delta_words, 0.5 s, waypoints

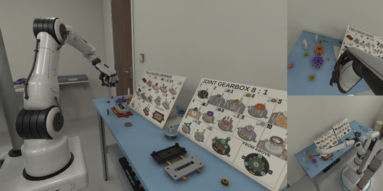R -257 241 1123, -8 99 14, 100 8 -1, 0, tips 25 51 154, 26 80 157, 9 64 89, -14 60 80, -31 59 73. Base. Camera 387, 0 26 96, 100 1 0

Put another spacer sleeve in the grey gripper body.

R right 26 down 13 near 44 tipnear 1 cw 37 tipright 3t501506498i501494497m500500500r500500500l501500501 B500500500
